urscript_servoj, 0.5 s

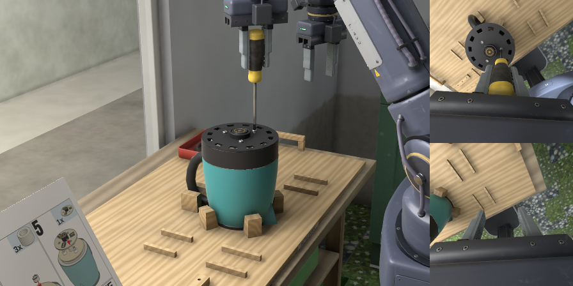R joints -41 23 -58 102 1 61 11, 427 -289 254, 0 1 -100, -42 -91 -1, 56. L joints -31 41 11 69 -22 85 0, 469 -38 337, 0 0 -100, -72 -70 0, 29. Torso joints 579. Base. Camera -36 1041 652, 45 -81 -38, -88 -48 -2
servoj([-0.7166, 0.4094, -1.0120, 1.7723, 0.0120, 1.0561, 0.1904]) # right
rq_move(125) # right
servoj([-0.5450, 0.7086, 0.1901, 1.2100, -0.3926, 1.4784, -0.0087]) # left
rq_move(188) # left
set_torso([0.579])
set_base([0.000, 0.000, 0.0000])

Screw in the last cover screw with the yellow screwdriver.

servoj([-0.3953, 0.7487, 0.4541, 1.2153, -0.5553, 1.5223, -1.0794]) # left
rq_move(255) # left
set_base([0.000, 0.000, 0.0001])
